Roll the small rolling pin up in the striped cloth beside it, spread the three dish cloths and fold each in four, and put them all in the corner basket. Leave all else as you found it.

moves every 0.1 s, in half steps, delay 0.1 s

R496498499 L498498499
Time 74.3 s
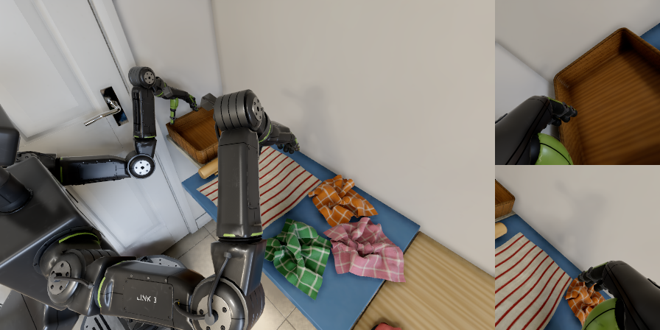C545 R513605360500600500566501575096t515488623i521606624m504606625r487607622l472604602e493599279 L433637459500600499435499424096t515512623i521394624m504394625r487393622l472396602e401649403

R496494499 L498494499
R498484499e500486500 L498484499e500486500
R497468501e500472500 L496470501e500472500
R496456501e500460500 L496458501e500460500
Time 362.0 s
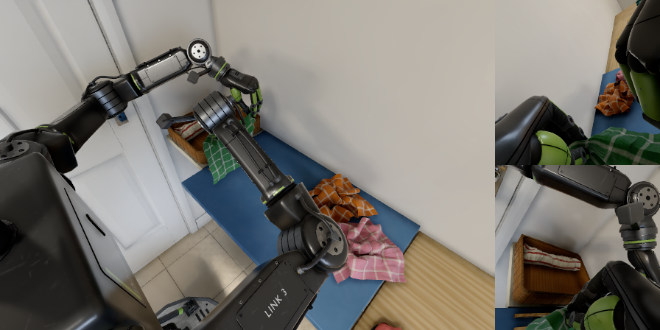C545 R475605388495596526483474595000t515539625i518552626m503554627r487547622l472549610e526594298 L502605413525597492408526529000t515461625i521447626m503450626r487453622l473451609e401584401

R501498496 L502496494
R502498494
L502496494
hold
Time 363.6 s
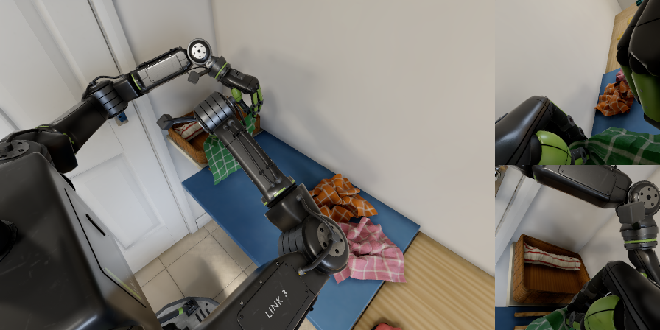C545 R476605388495596526483474595000t515539625i518552626m503554627r487547622l472549610e526594297 L502605412525597492408526529000t515461625i521447626m503450626r487453622l473451609e401584401

hold
hold
hold
hold
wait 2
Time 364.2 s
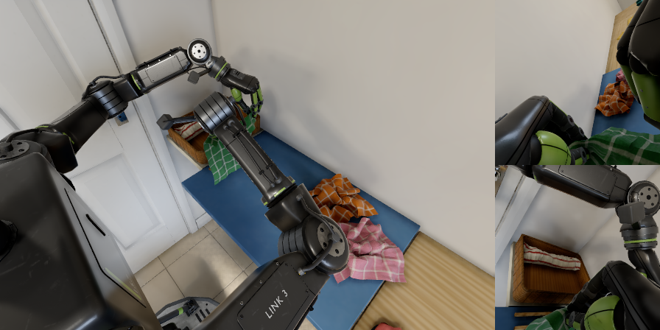C545 R476605388495596526483474595000t515539625i518552626m503554627r487547622l472549610e526594297 L502605412525597492408526529000t515461625i521447626m503450626r487453622l473451609e401584401

hold
R495508503498500499500 L496506501499502502500
R489518507496500499500e495490509 L492518506501502504500
R486528512494500498500e496478511 L488530511503500505500
R487534515494500498500e496476511 L486536512503500505500
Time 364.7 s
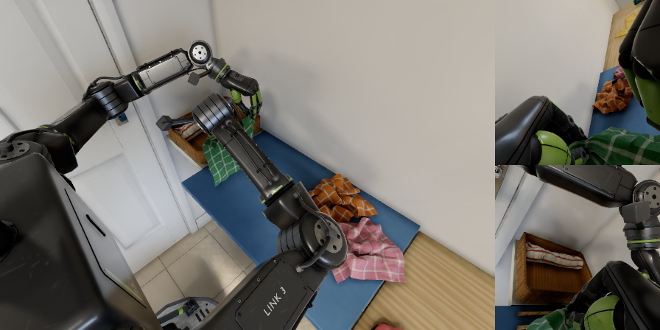C545 R474609389496597523482476596000t515539625i518552626m503554627r487547622l472549610e526592299 L501609414523597493407524530000t515461625i521447626m503450626r487453622l473451609e401585401

R492538506494500500500e501482504 L492536506502500507500
R501538496494500500500e507484498 L502538494502500507500
R513536485496500499500e516488488 L512536483503500505500
R520536477496500499500e518500483 L518536476503500505500
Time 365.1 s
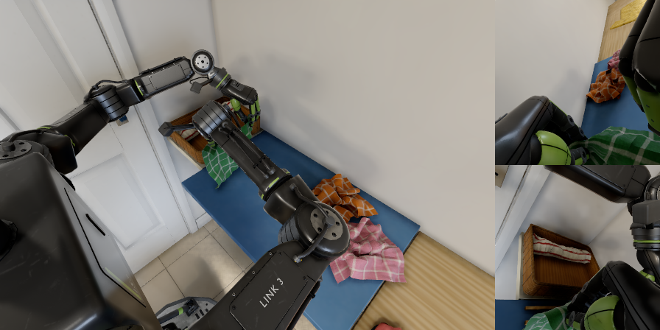C545 R474618390497598519482481597000t514542625i518554626m504548624r487547622l472549610e527589298 L501618414518598494407519530000t515461625i521447626m503450626r487453622l473451609e401587400

R521534473t503523490e517512480 L521534473
R521534473496502501500 L522534471501500503500
R521534473496502501500 L524532472503500505500
R524532472496502499500 L524530470
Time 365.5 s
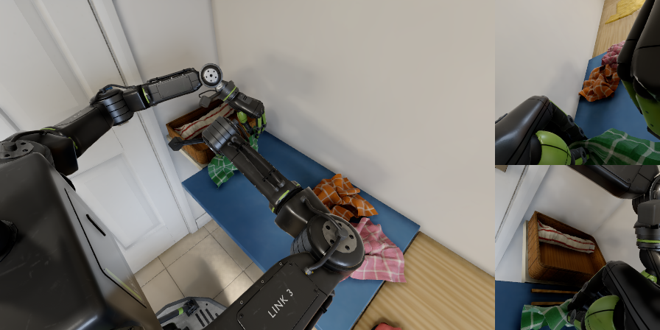C545 R478625385497599516483483597000t514543624i519554626m504546623r487547622l472549610e530591295 L505625409516599495406517530000t515461625i521447626m503450626r487453622l473451609e404590400

R524530470496502499500 L524530470501500503500
R524530472494502498500 L522532469501500504500e522506497
R524530472494502498500 L524528470503500505500
R524532472496504499500 L524528470
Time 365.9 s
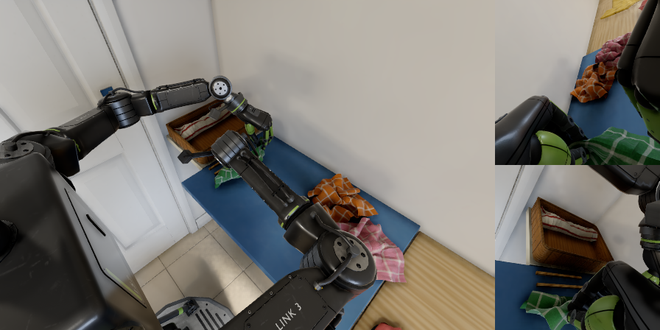C545 R484633378498599512484488598000t514543624i519554627m504546623r487547622l472549610e535595288 L511633403512599496406513530000t515461625i521447626m503450626r487453622l473451609e410592399

R524530472496504501500 L524530470501500503500
R526530472 L524532470501500504500
R524530470496502499500 L524530470503500505500
R524532470496504499500 L524530470
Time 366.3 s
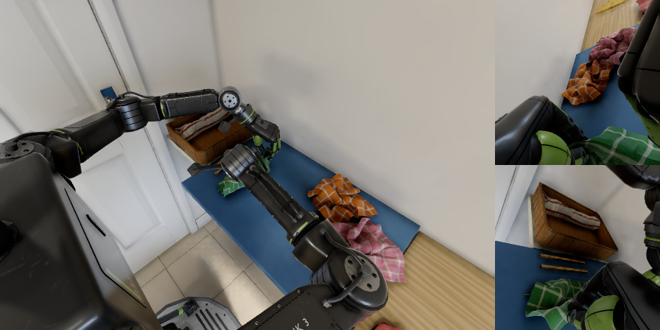C545 R489640373499600510486490599000t514543624i519554627m504546623r487547622l472549610e538599282 L516640397509600497405509530000t515461625i521447626m503450626r487453622l473451609e415594397

R524530472494504500500e506522475 L524528470503498503500
R524530472494506500500e506520475 L522530471502496507500
R526528471494506498500 L524528472502498507500
R526530471494506498500 L524528472503498505500
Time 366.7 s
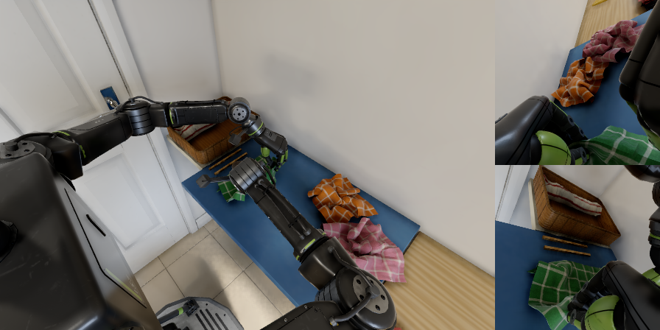C545 R494646368499600506490494599000t514543624i518554627m504546623r487547622l472549610e539602278 L520646392505600498404506529000t515461625i521447626m503450626r487453622l473451609e420596396

R526530471494506500500 L524530472503498505500
R524530470494506500500 L524528472503496505500
R524528472494506498500 L522528471503498505500
R524528472496506499500 L522526471
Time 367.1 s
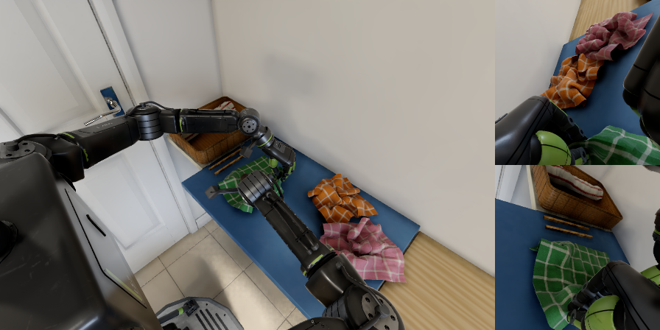C545 R500654361500600501495499600000t514543624i518555627m504546623r487547622l472549610e541605271 L526653386501600500404501527000t515461625i521447626m503450626r487453622l473451609e428599392

R521526473498506499500 L521522475501498503500
R521524475500506500500 L517516478
R517518480500504500500 L512512483
R512514483 L508510488
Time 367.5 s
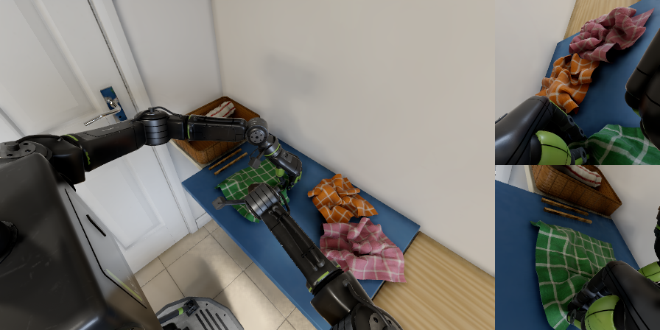C545 R504659356500600500499500600000t514543624i518555627m504546623r487547622l472549610e542607266 L530657382500600500404500526000t515461625i521447626m503450626r487453622l473451609e432600390

R505506491 L505504491
hold
hold
hold
hold
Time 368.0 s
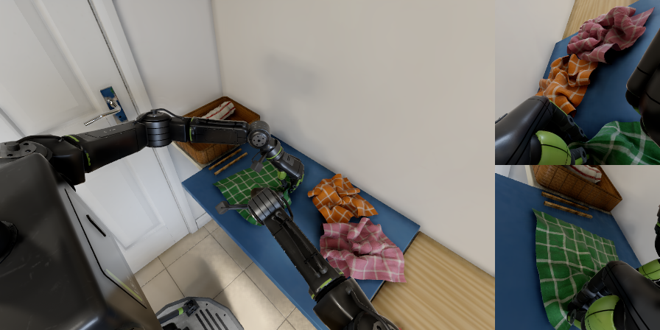C545 R506660355500600500499500600000t514543624i518555627m504546623r487547622l472549610e542608264 L531659381500600500404500527000t515461625i521446626m503450626r487453622l473451609e434601389

hold
R497498501 L497498501e501494503
hold
hold
L499496497
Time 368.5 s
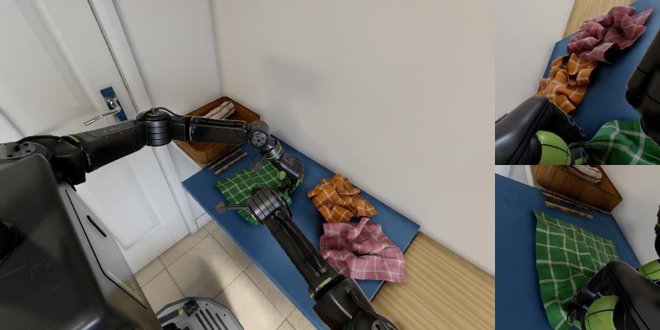C545 R505660355500600500499500600000t514543624i518555627m504546623r487547622l472549610e542608264 L531659381500600500404500527000t515461625i521446626m503450626r487453622l473451609e434601390

hold
Rt503521491 Lt502475490
R499496497t502512495i502491497m500506501r500506500l499505500 L498496499t502485494i500506497m501500498r499494501l498494501
Rt501493499i503506499m499515502r499516501l498515501 Lt500503498i500492499m501489499r499483501l497483501
R500494500t500480500i502516499m500526503r499524500l499523501 L499494497t500516499i500481500m501476501r500477500l499478500
R500494500t500477501i500518499m500520502r500518500l501519500 L499492497t500520500i500482499m501480500r500481500l501481499
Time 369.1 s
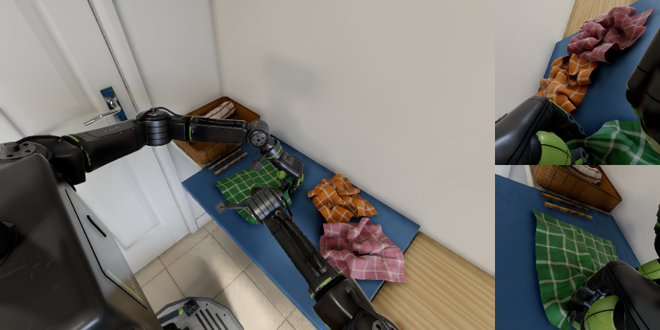C545 R505660355500600500499500600008t515537624i521560626m503560625r486562623l470563611e543608264 L531658381500600500404500527009t515464623i521439625m503439626r486438623l470436611e433600390

R499492497i500514499m501514500r501511499l502511499 L499492497i500488500r501489499
R499492497t500493500i500505499m500504499l502505499 L499492497t500507501
hold
R499494497i500499500m500499500 L498494499
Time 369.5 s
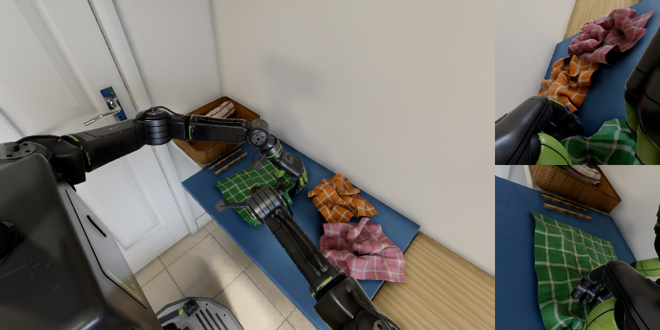C545 R505659355500600500499500600037t515521625i521573625m504573625r487572622l472574610e543607264 L531657381500600500404500527037t515479624i521427625m504427625r487428622l472426609e433600390

R499494497 L498494499t500499500i500501500m500501500
hold
L499496497
R498498499
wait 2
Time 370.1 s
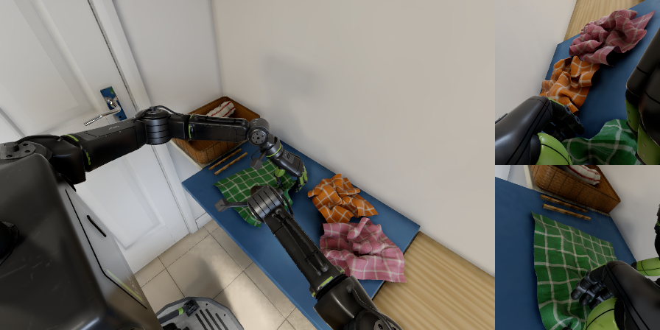C545 R505658355500600500499500600036t515521624i521572625m504572625r487573622l473575610e543607264 L531657381500600500404500527036t515479625i521428625m504428625r487427622l472426609e433600390

R499482497t500497500i500503500m500503500r500503500l500503500 L496484499t500503500i500497500m500497500r500497500l500497500
R501466496e510476503 L493466502
R503448497500502500500t500498500 L488448505m500497500
R504444495500504500500 L481442507500496500500i500499500l500499500
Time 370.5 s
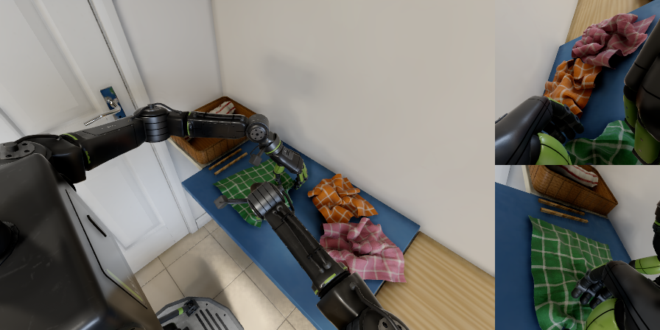C545 R506652355500600500499500600041t515518624i521575625m504575625r487576622l473577610e544603265 L530651382500600500404500527041t515481625i521425625m504425625r487425622l472423609e432597392

R507454498500512500500 L464454516500486500500
R510470501500520500500 L448472525500474500500
R513478504500524500500 L440482529500468500500
R513480504500524500500 L440482529500468500500
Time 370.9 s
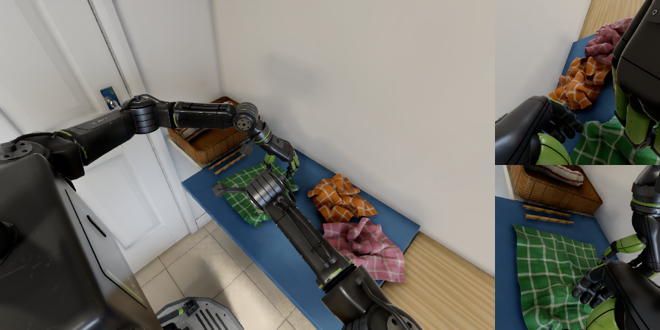C545 R508645355500600500510500600042t515518624i521575625m504575625r487576622l473577610e545601265 L522644386500600500401500513042t515481625i521425625m504425625r487424622l472423609e424594395

R514480502500524500500 L440482529500470500500
R516480501500524500500 L440482529500468500500e439484514
R516480501500524500500 L441482527499468502500
R514480502500524500500 L443482528499468502500
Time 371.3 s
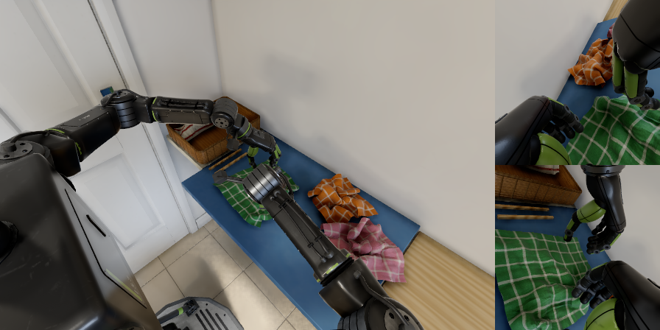C545 R512641356500600500530500595042t515518624i521575625m504575625r487576622l473577610e545600268 L507640393500600500401500487042t515481625i521425625m504425625r487424622l472423609e407590400

R514480502500524500500 L442482530500468500500
R516480503500524500500 L442482530500470500500
R514482502501522498500 L445482527500472500500
R512484502501520498500 L453484523500474500500
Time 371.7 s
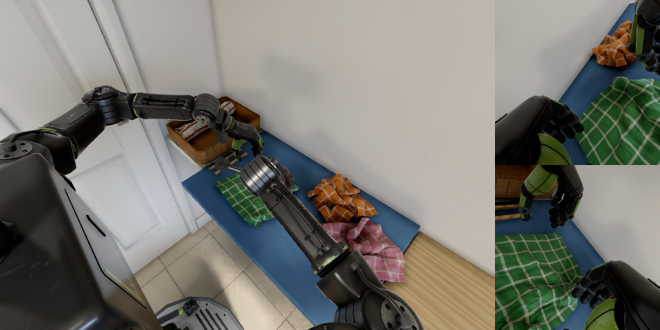C545 R515637357500600500546500589042t515518624i521575625m504575625r487576622l473577610e544599270 L495637400501600500406501465042t515481625i521425625m504425625r487424622l472423609e396588400

R511486499500516500500 L463488518499480502500
R509488499500512500500 L471490512499486502500
L484494503502492501500
R501496498
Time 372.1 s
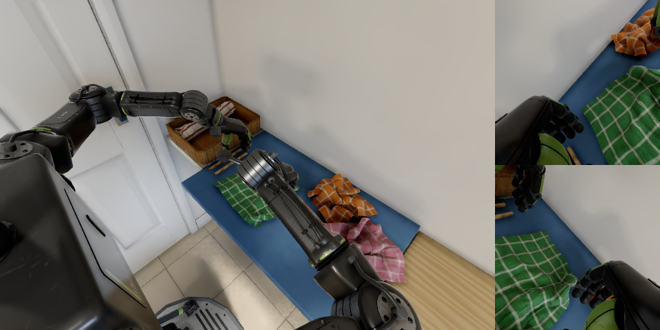C545 R517635358500600500554500584042t515518624i521575625m504575625r487576622l473577610e543598272 L489635403501600500411500454042t515481625i521425625m504425625r487424622l472423609e390587400

hold
L501498498
hold
hold
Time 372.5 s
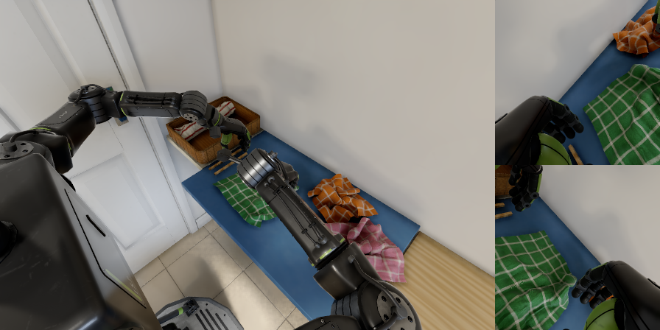C545 R517635358500600500554500584042t515518624i521575625m504575625r487576622l473577610e543598272 L489635403500600500411500454042t515481625i521425625m504425625r487424622l472423609e390587400

L501496496
R499498496
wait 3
R499500497500498500500 L506500494500504500500t500501500i500499500m500499500r500499500l500499500
R497502497502496501500 L512502489502510501500
R495506496504492499500 L519502487502518501500r500499500
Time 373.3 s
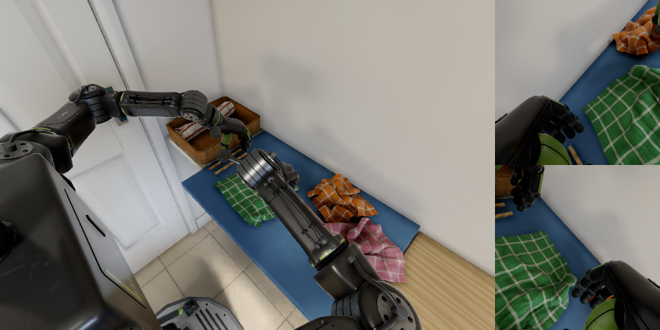C545 R516635358500600500553500585042t515518624i521575625m504575625r487576622l473577610e543598272 L490635403500600500410500456043t515482625i521425625m504424625r487424622l472422609e392588400

R493506496505490497500 L523502486504522499500
R491506495505488497500 L524504485505522497500
R490506497504488499500e503502490 L524504483504524499500
R490508497504488499500e504502489 L524504483504524499500
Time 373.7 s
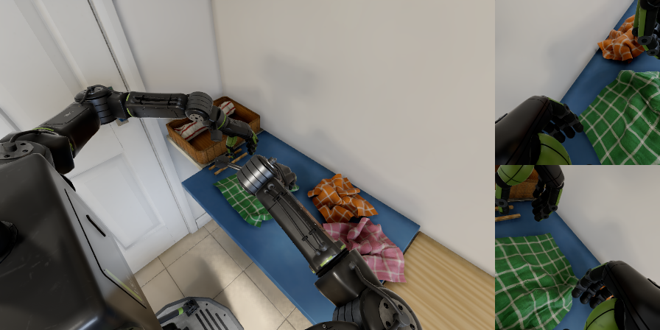C545 R515637357501600504546496589042t515518624i521575625m504575625r487576622l473577610e544600269 L495636400501600503404502471043t515482625i521424625m504424625r487423622l472422609e395589400

R492506498504490499500e504502489 L524504483504524499500
R493506496504490499500 L524504485503522499500
R493506496504488499500 L524504485503522499500
R490506497504488499500 L524504483504522499500e523498501
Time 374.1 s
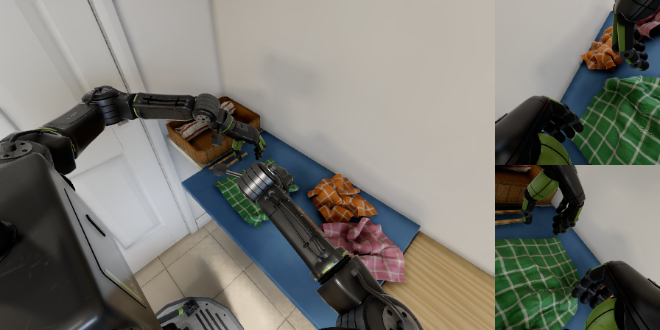C545 R513639357501600507539493592042t515518624i521575625m504575625r487576622l473577610e545600267 L500638397502600505401503488043t515482625i521424625m504424625r487423622l472422609e400589400

R490506497504490499500 L524504483505524497500
R493506496505490497500 L524502485505524497500
R493506496504488499500 L524504485504522499500
R490508497504488499500 L524504485504522499500
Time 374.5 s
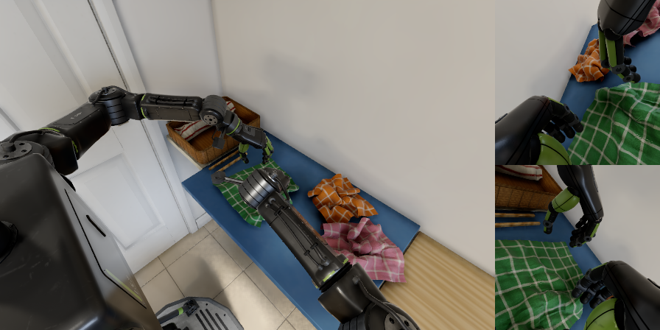C545 R512641357502599510531490595042t515518624i521575625m504575625r487576622l473577610e545602265 L505639394504600508400504505043t515482625i521424625m504424625r487423622l472422609e405589400

R490508497506490500500 L524504485504524499500
R492506498506490500500 L524504483504524499500
R492506498504488499500 L524504485504522499500
R492506498505488497500 L524504485504522499500
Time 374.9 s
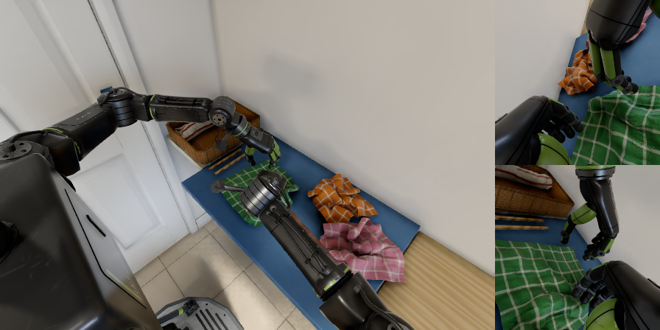C545 R510642357501599514523486596042t515518624i521575625m504575625r487576622l473577610e545603262 L511641391506599511403503523043t515482625i521424625m504424625r487423622l472422609e411591399

R490506497505490497500 L524504485503524499500
R490506497504490499500 L524504485503524499500
R492508498504488499500 L522504484504522499500
R493508496504488499500 L522504484504522499500
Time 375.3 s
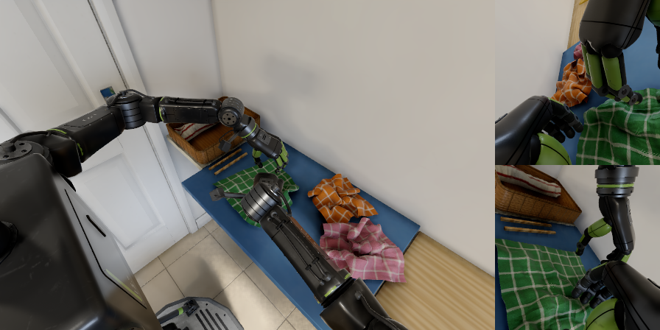C545 R508644357501599517515483597042t515518624i521575625m504575625r487576622l473577610e545604260 L516642389508599512408503539043t515482625i521424625m504424625r487423622l472422609e417592398

R493506496504490499500 L524504485504524499500
R490504497504490499500 L524504483504524499500
R490506497504488499500 L524504485504522499500
R490508497504488499500 L523504486505522497500
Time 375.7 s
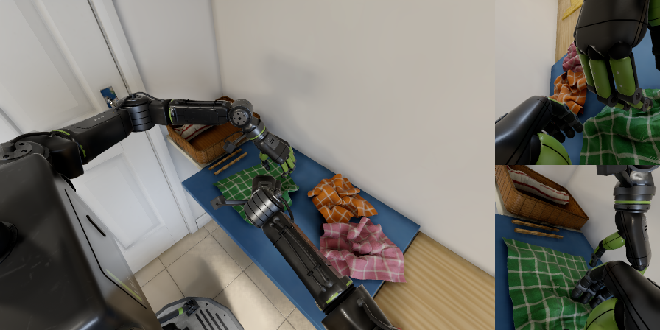C545 R506646357500598520506480598042t515518624i521575625m504575625r487576622l473577610e545605258 L522643386511598514416502555043t515482625i521424625m504424625r487423622l472422609e424593396

R492508498505490497500 L524504485504524499500
R492506498505490497500 L522504484504524499500
R492506498504490499500 L522504484503522499500
R494512498 L517510487503514499500e527502488
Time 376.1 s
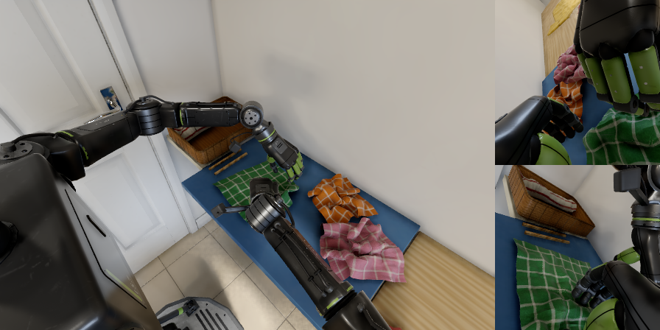C545 R505648357500597523498477597042t515518624i521575625m504575625r487576622l473577610e545606257 L527645383514598514427500568043t515482625i521424625m504424625r487423622l472422609e431595393

R496516499502496501500 L513516485e518502491
R498518499 L511520487
R501520498 L509522486
R498520499 L511522487
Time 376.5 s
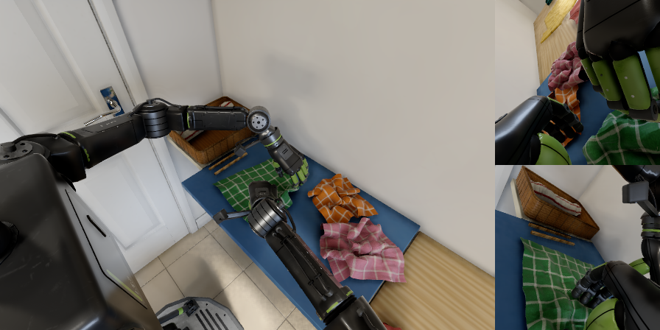C545 R504651357499597524496476597042t515518624i521575625m504575625r487576622l473577610e545608256 L530648381515598515430500571043t515482625i521424625m504424625r487423622l472422609e433595391

R498518499e497504503 L511520487
R498516499 L508520488
R501514498 L506518487
R497512497 L505514491
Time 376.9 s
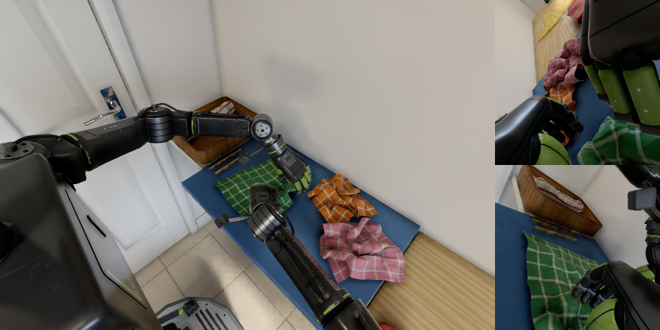C545 R504656357499597524496476597042t515518624i521575625m504575625r487576622l473577610e544609256 L532653378515598515430500571043t515482625i521424625m504424625r487423622l472422609e436598389

R499508497 L504508493
R498504499
hold
hold
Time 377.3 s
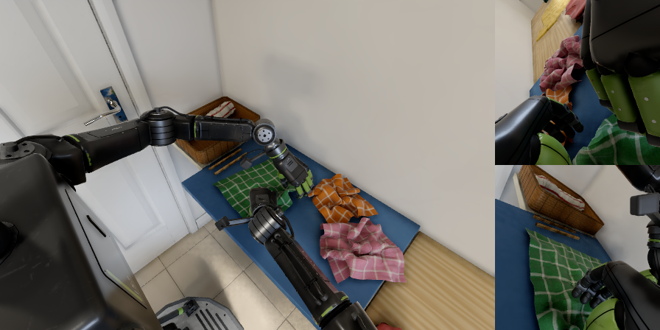C545 R504658357499597524496476597042t515518624i521575625m504575625r487576622l473577610e543610256 L534656377515598515430500571043t515482625i521424625m504424625r487423622l472422609e437599388

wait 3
L498498499
hold
L496498499
hold
L498498499
hold
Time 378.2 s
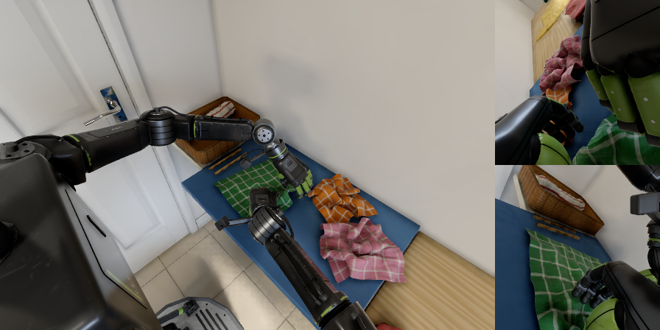C545 R504658357499597524496476597042t515518624i521575625m504575625r487576622l473577610e543610256 L533656377515598515430500571043t515482625i521424625m504424625r487423622l472422609e437599388

R500502500 L499502497
R500508500 L499506497
R499512497 L499510497
R497512497 L498512499
R498510499 L498512499
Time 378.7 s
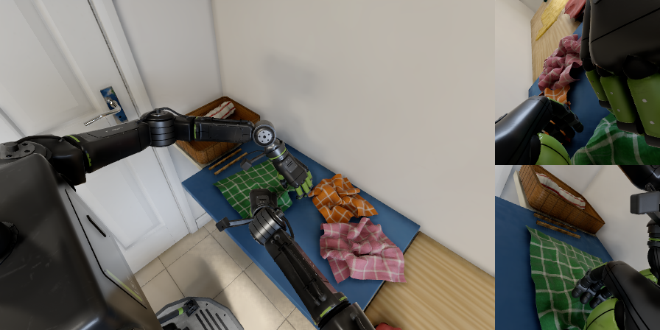C545 R504660357499597524496476597042t515518624i521575625m504575625r487576622l473577610e543612255 L533658377515598515430500571043t515482625i521424625m504424625r487423622l472422609e437600388

R498508499 L498508499
hold
hold
hold
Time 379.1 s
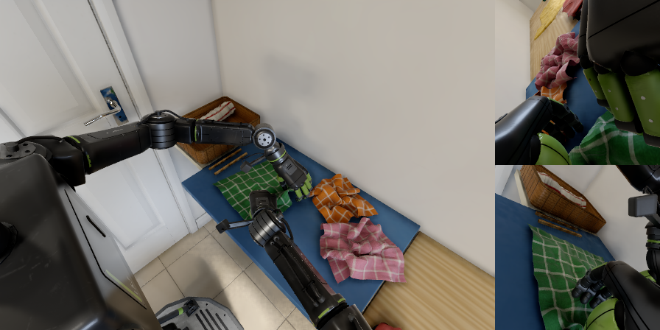C545 R504661357499597524496476597041t514519624i521575625m504575625r487576622l473577610e542612255 L533660377515598515430500571043t515482625i521424625m504424625r487423622l472422609e437601387

Rt501498500 Lt500496500i500504500m500504500r500504500l500502500
Lt500494500i500505500m500505500r500505500l500504500
Li500505500m500505500r500505500
Rt501498501 Lt500495500i500505500m500505500r500505500l500504500
Lt500495500i500505500m500505500r500505500l500504500
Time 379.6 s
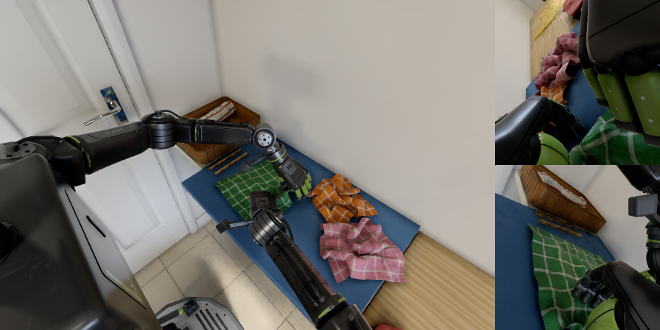C545 R504661357499597524496476597041t515519624i521575625m504575625r487576622l473577610e542612255 L533660377515598515430500571033t515477625i521429625m504429625r487429622l472425609e437601387

Rt501497501 Lt500495500i500505500m500505500r500505500l500505500
Lt500495500i500505500m500505500r500505500l500505500
Lt500495500i500505500m500505500r500505500l500505500
Lt500495500i500505500m500505500r500505500l500505500
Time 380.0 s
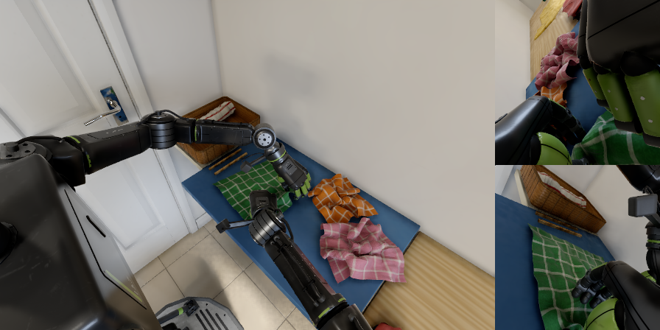C545 R504661357499597524496476597041t515519624i521575625m504575625r487576622l473577610e543612255 L533660377515598515430500571019t515470625i521436625m504436626r487436622l472432609e437601387

Lt500495500i500505500m500506500r500505500l500506500
Lt500495500i500505500m500506500r500505500l500506500
Lt499495500i500506500m500506500r500505500l500506500
Rt501497500 Lt499494500i500506500m500506500r500505500l500506500
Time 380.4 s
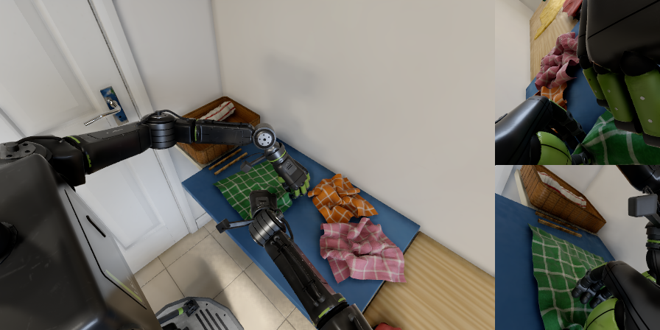C545 R504661357499597524496476597041t515519624i521575625m504575625r487576622l473577610e543612255 L533660377515598515430500571007t515465625i521443626m504443626r487442622l472439610e437601387

Rt501496500 Lt500494500i500506500m500506500r500505500l500506500
Lt500494499i500506499m500506499r500505500l500506500
Lt500493499i500506499m500506499r500505500l500506500
Lt500493499i500507498m500506499r500506500l500506500
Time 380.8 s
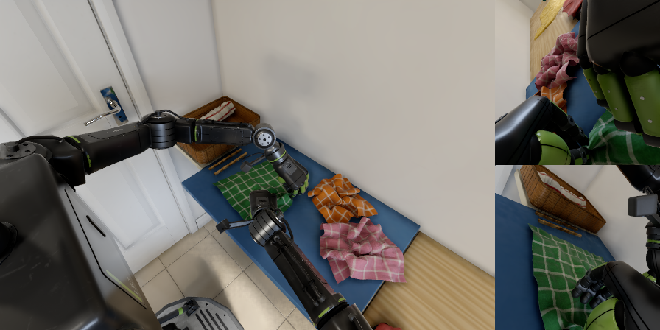C545 R504661357499597524496476597042t515519624i521575625m504575625r487576622l473577610e543612255 L533660377515598515430500571000t515461625i522447626m504449626r487448622l472447610e437601387

Lt501491497i499505498m500502499r500505500
Rt501496501 Lt501482493i498510496m501505497
Lt502474489i498514494m501507496
hold
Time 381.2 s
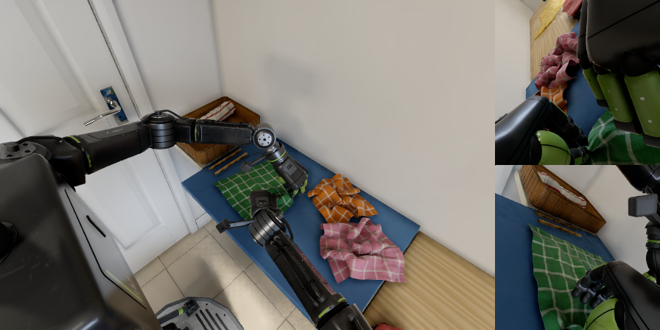C545 R504661357499597524496476597042t515518624i521575625m504575625r487576622l473577610e542612255 L533660377515598515430500571000t515461625i521447626m504450626r487453622l472451610e437601387

Li499515494
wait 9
Rt502496500
hold
hold
L498494499497500497500
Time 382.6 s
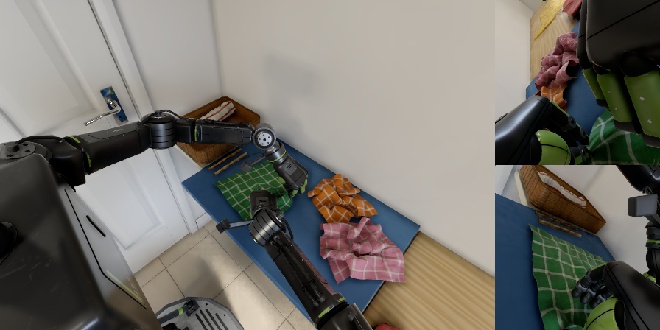C545 R504661357499597524496476597042t515518624i521575625m504575625r487576622l473577610e543612255 L533660377515598515430500571000t515459625i524448626m504450626r487453622l472451610e437601387

R498504493t501496501 L498488499494500494500
R499504491 L497482501492500491500
R499504491 L497480501490500491500
R499506491 L496480501488500490500
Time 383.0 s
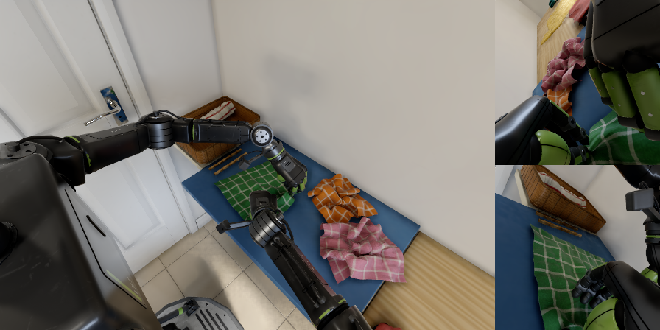C545 R504661357499597524496476597041t516519624i521575625m504575625r487576622l473577610e543612255 L533657377519598510430506571000t515459625i524448626m504450626r487453622l472451610e436602388

R499506489 L497478501487500488500
R499504489 L497476501487500488500
R499504489t500493500 L497478501488500490500
R499506489 L497478501488500490500
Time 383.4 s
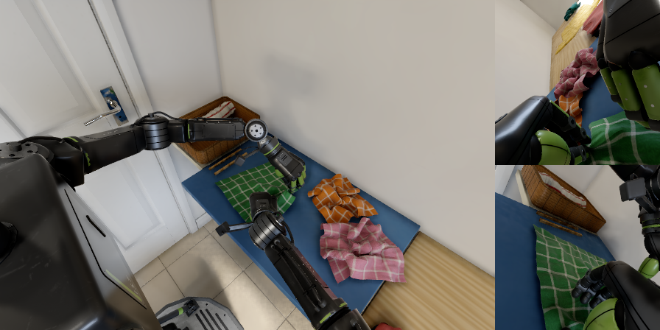C545 R504661355499597524496476597041t516520624i521575625m504575625r487576622l473577610e543612254 L533653377528596501431519570000t515459625i524448626m504450626r487453622l472451610e432604389

R499506489 L497478501489500488500
R499504489t499494501 L497480501489500488500
R499504489 L497482501490500491500
Rt499494501 L497486501492500493500
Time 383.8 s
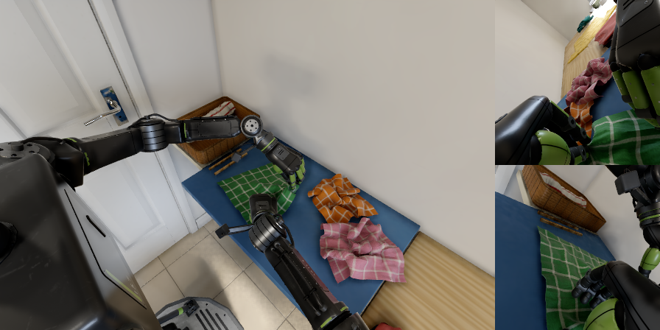C545 R504661354499597524496476597042t516518624i521575625m504575625r487576622l473577610e543612252 L533648378536593493433531568000t515459625i524448626m504450626r487453622l472451610e428607389

R500506494 L498488499494500494500
Le499496502
hold
hold
